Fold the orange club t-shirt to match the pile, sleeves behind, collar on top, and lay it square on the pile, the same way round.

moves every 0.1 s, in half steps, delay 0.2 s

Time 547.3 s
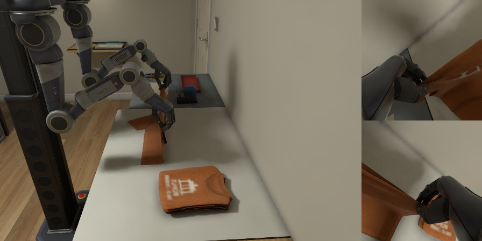C528 R482623469495600499600505506001t516544622i521559625m505559624r487555622l472557609e392609459 L476623574494600500400494495001t517457622i523440626m505441624r487445622l473444609e387609563

R533528502500500503500 L534528500498500504500r500501500
R535532502500500503500 L535532502498500504500
R535534502499500506500 L534534503501500504500
R533534502499500506500 L533532502501500504500
R531532503500500503500l500499500 L531532500500500503500
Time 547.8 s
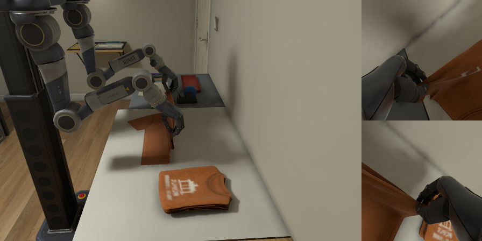C528 R491630470492600499599508506001t516544622i521559625m505559624r487555622l472557609e399609459 L485630574491600499401491495001t517457622i523441626m505441624r487446622l473444609e394609563

R530530501500500503500 L530532501500500503500
R527530501501500504500 L527530501501500504500
R527530501500500503500 L527530501501500504500
R527530501500500503500 L527528501500500503500
R528528503500500503500 L527528501500500503500
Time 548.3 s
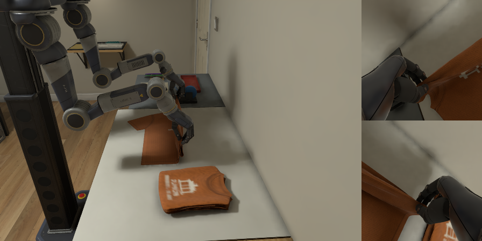C528 R500639470487599499599513507001t516543622i521559625m505559624r487555622l472556609e407607460 L494640575486599499401486495001t517457622i523441625m505441624r487446622l473444609e401607564

R527524501500500503500 L525526502500500503500
R524522501498500504500 L525522502500500503500
R524520501500500503500 L524520501500498503500
R525518502500500503500 L524518501500498503500
R524516501500500503500 L524516501500500503500
